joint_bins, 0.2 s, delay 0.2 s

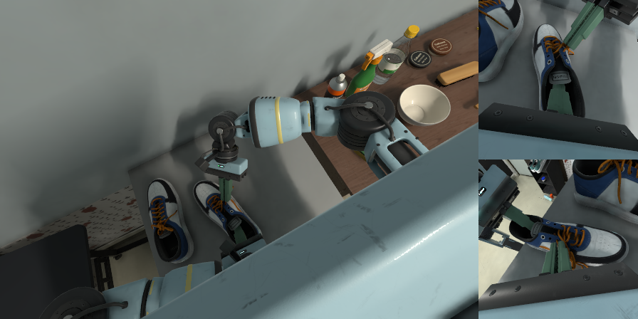R joints 103 21 -94 72 -49 79 -77, 469 -18 99, -53 50 -68, 80 56 -20, 3. L joints 111 11 -115 135 31 -94 -59, 372 10 83, 67 -14 -73, -19 -98 2, 0. Torso joints 440. Base. Camera 307 -37 744, 33 -11 -94, -59 -80 -11

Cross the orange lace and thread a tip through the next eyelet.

128 130 127 131 129 124 133 14 129 129 129 128 129 128 127 0 128 128 128 128
